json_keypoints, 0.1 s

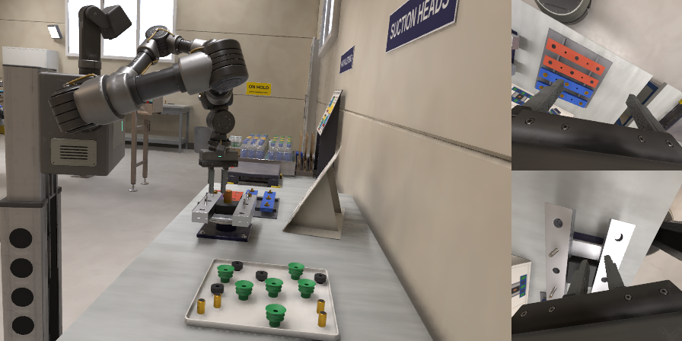R 440 -90 150, 1 0 -100, -98 -20 -1, 27. L 462 433 325, 0 0 -100, 0 100 0, 110. Base. Camera 328 -1397 450, 17 97 -18, 98 -16 7
{"right": {"points": [439.0, -90.8, 270.2, 462.6, -85.6, 150.4, 417.0, -95.1, 150.0]}, "left": {"points": [462.3, 433.5, 444.8, 462.3, 498.3, 324.7, 462.3, 368.3, 325.0]}, "base": [0.0, 0.0, 0.000]}

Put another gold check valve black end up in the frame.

{"right": {"points": [435.6, -154.9, 258.0, 457.7, -149.8, 137.9, 412.3, -160.1, 138.2]}, "left": {"points": [462.5, 432.7, 445.1, 462.5, 497.6, 325.0, 462.5, 367.6, 325.1]}}
